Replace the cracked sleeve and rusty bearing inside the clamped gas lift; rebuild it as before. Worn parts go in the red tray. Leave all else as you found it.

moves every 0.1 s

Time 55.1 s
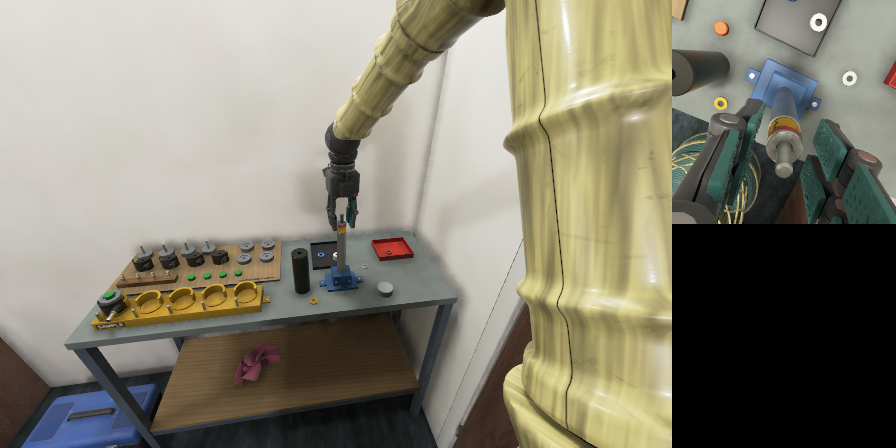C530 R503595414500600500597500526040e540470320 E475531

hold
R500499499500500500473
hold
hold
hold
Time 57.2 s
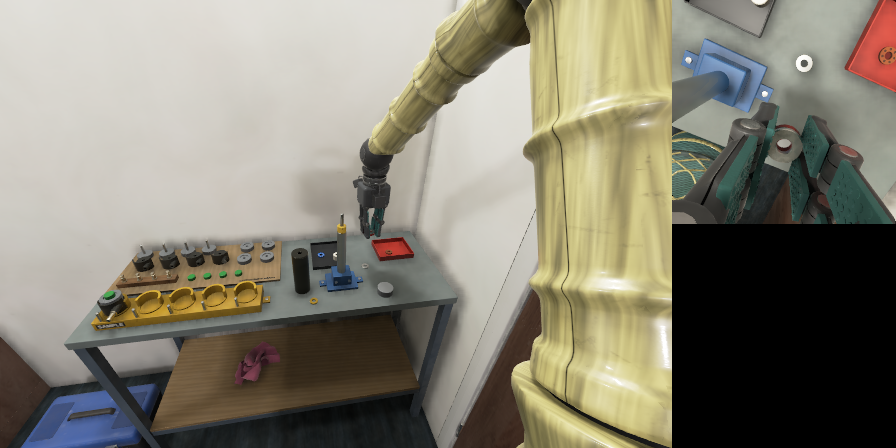C530 R526609420500600500597500526021e552475328 E475531

R510553502e499520527
R510552503e499522527
R510552503e500524527
R510551502
R507542501
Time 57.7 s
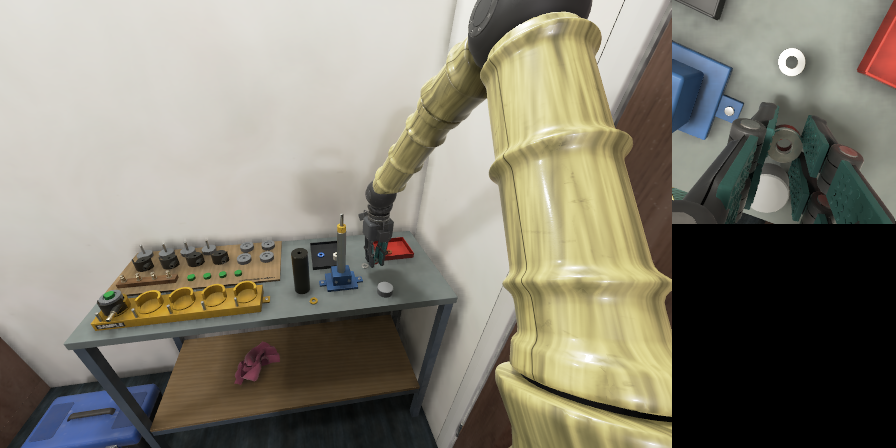C530 R532637421500600500597500526021e552488343 E475531

R505532500
R502524500
R500519500
R500514500
R500509499
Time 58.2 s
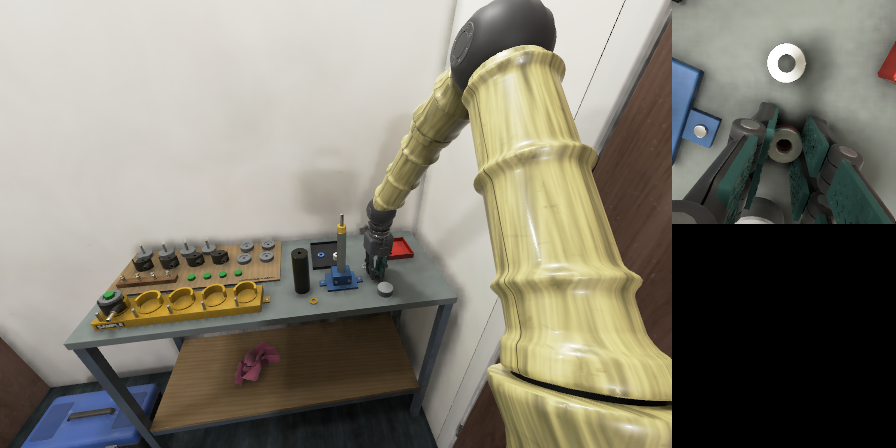C530 R533649421500600500597500526021e551495350 E475531

R500504499
hold
hold
R499501500500500500519
hold
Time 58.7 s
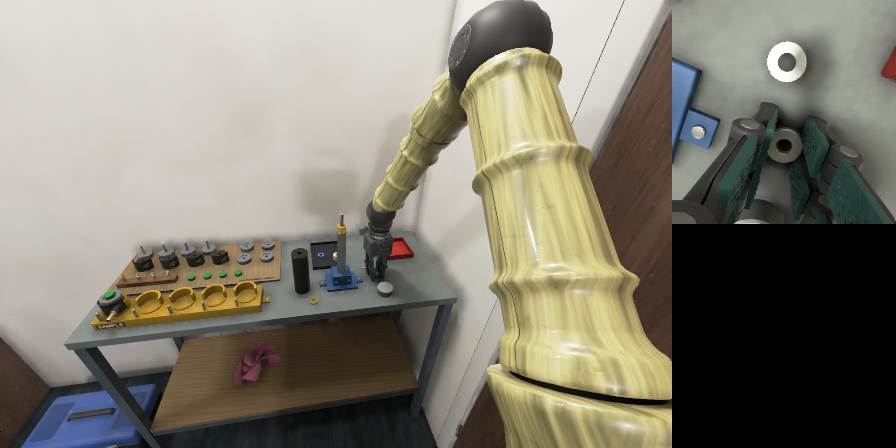C530 R533650421500600500597500526021e551496351 E475531

hold
R500501500
R500496500
R500488500
R499476499
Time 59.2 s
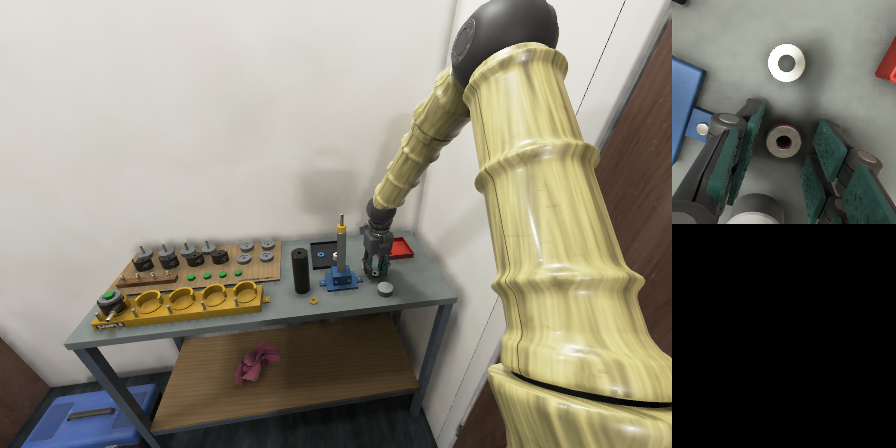C530 R533646421500600500597500526040e551495349 E475531

R497464498
R493454498
R490449497
R489447496
R489446497e503476472
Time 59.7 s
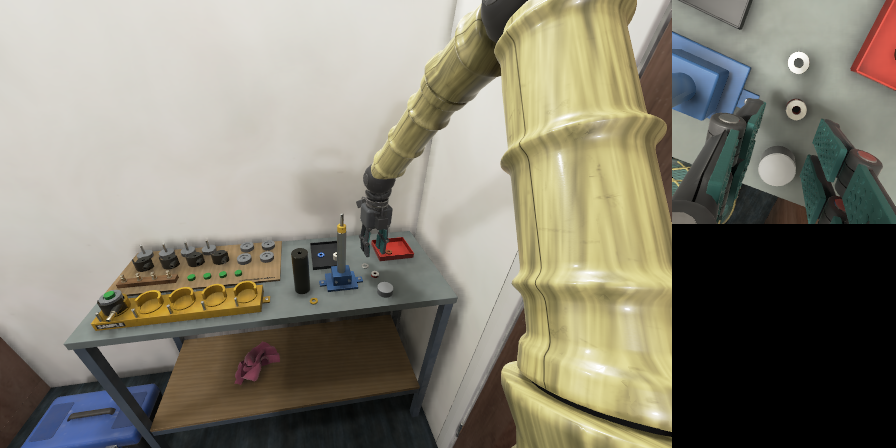C530 R528620420500600500597500526040e551482336 E475531

R489446497
R489447497
R487448496
R486447496
R481451495
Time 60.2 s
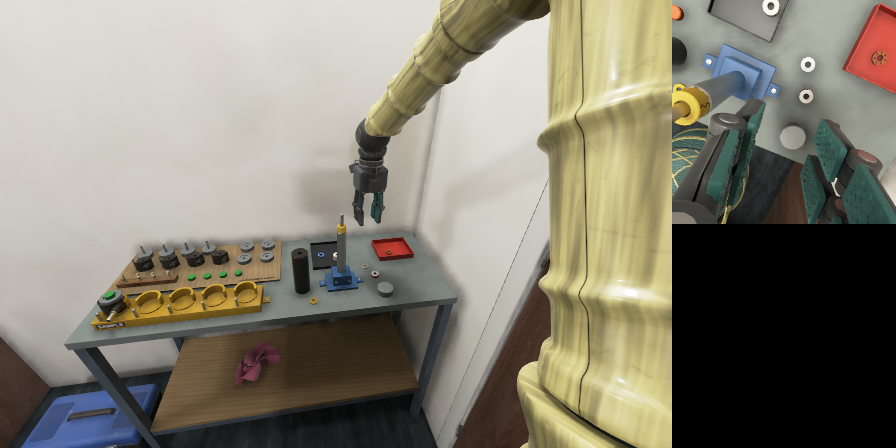C530 R521591418500600500597500526040e551471321 E475531

R473457493
R467469491
R466484490
R472499492
R480512495
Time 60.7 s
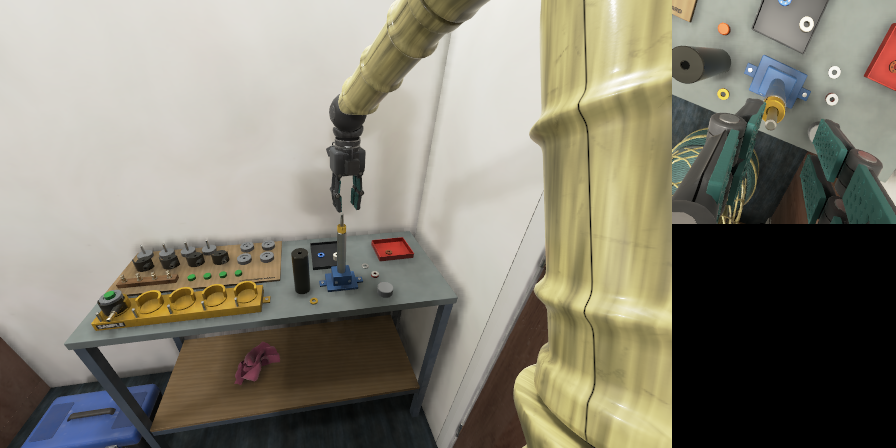C530 R505581414500600500597500526040e543466314 E475531

R488520497
R495523499
R499523500e501506511
R501523500
R500521500
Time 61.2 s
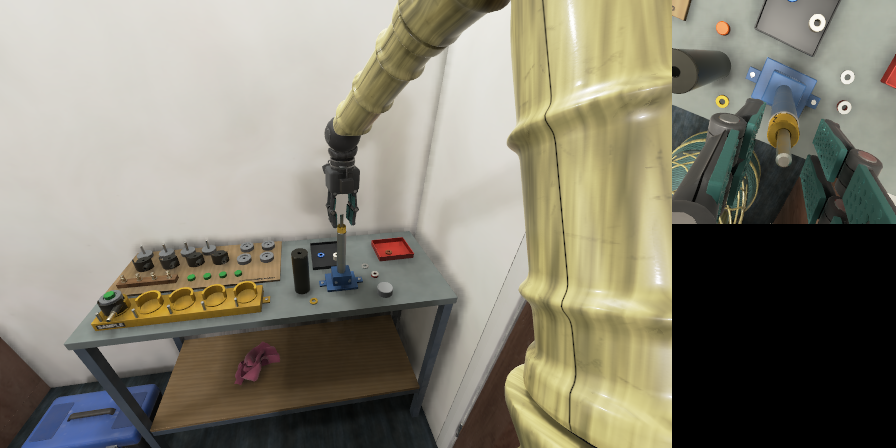C530 R503592414500600500597500526040e540469319 E475531

R499516499
R499510499
hold
hold
R500499500500500500473
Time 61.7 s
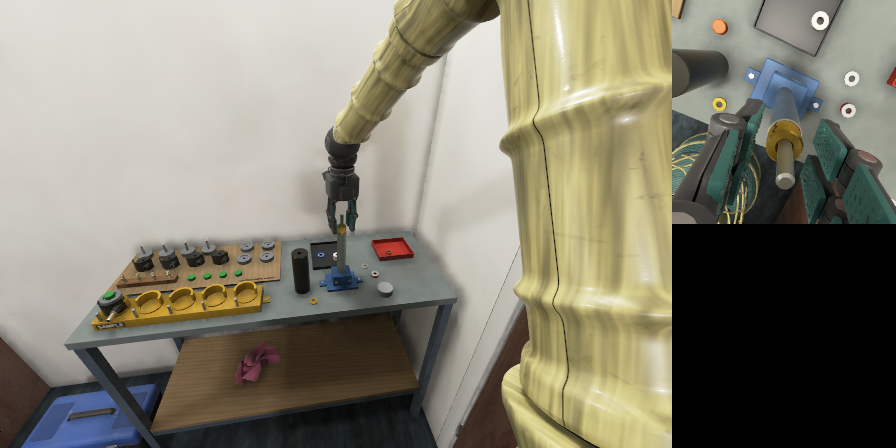C530 R503597413500600500597500526040e539471321 E475531

hold
hold
hold
hold
hold
R500485500500500500490
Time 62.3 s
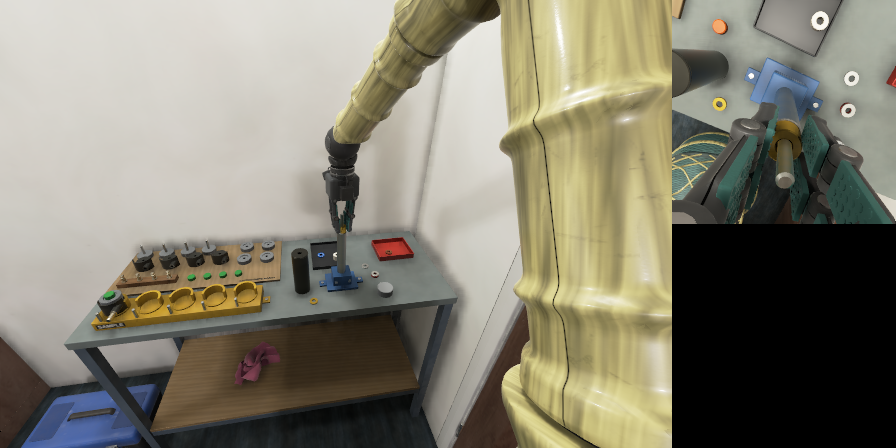C530 R503597413500600500597500526021e539471321 E475531

R500469500
R500460499
R500461499
R503471503
R508483507
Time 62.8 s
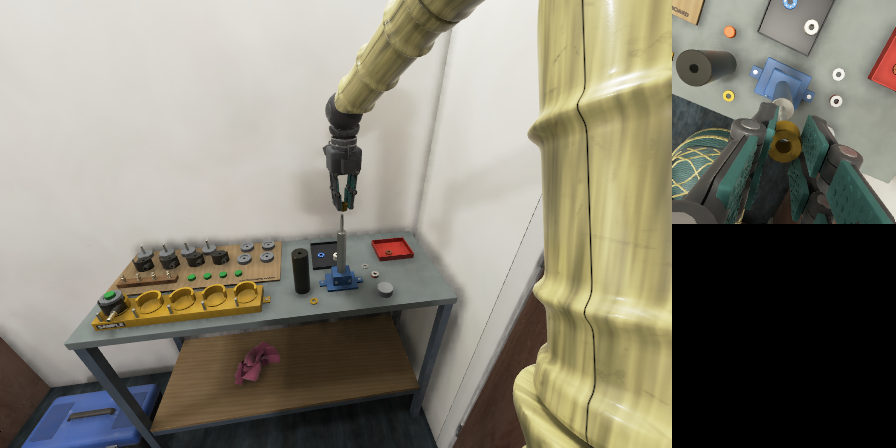C530 R504579414500600500597500526021e542466314 E475531

R515500514
R522515520
R527526525
R529531527
R530533526
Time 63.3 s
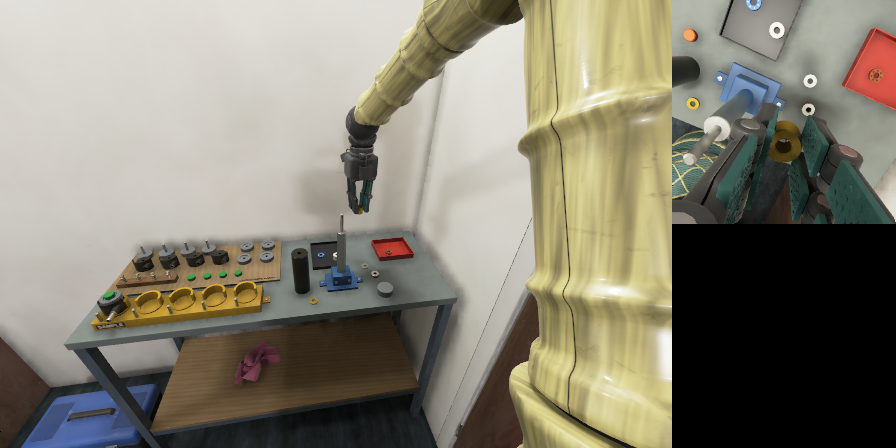C530 R518589426500600499597500526021e547472324 E475531

R529533526
R528534525
R529534526
R529534525
R529534525e515526526
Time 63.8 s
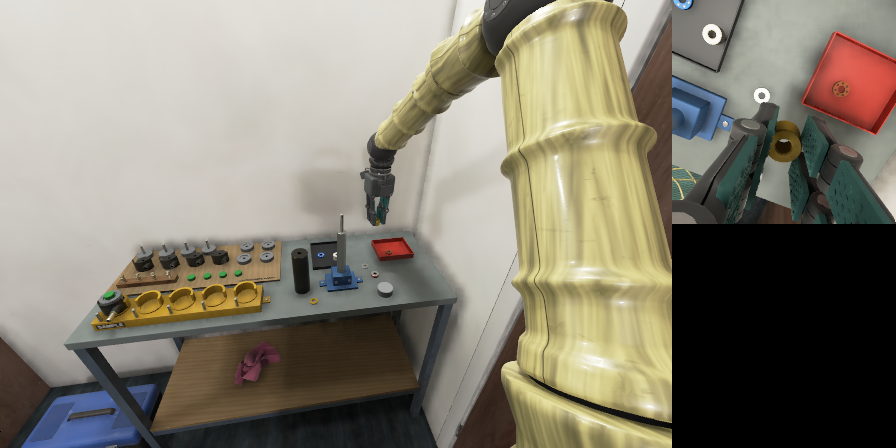C530 R534608440500600499597500526021e554485339 E475531

R528534526e516527526
R528534526
R528534525
R527533524
R523528521
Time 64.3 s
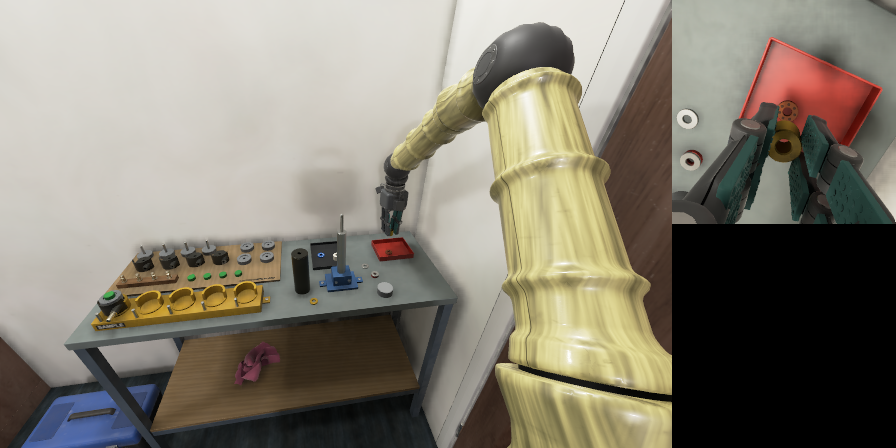C530 R550627454500600499597500526021e562502354 E475531

R518521517
R510511509
hold
hold
hold
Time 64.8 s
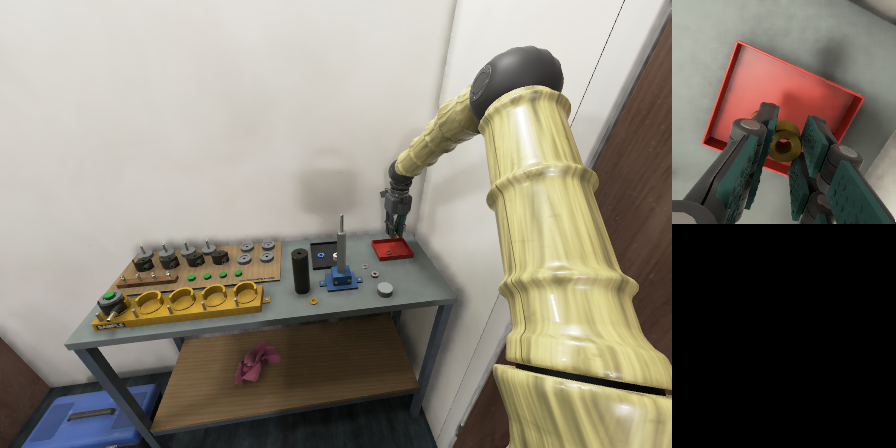C530 R554632458500600500597500526021e564508358 E475531

R503511504
R507523507
R507530506
R504528503
R501520500
